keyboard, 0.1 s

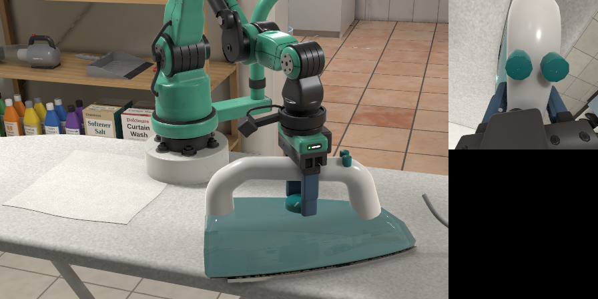R 83 392 726, 0 100 0, 27 0 -96, 41. Camera 1360, -1 41 91, 100 4 0

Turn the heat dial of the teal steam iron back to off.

> e1 z15
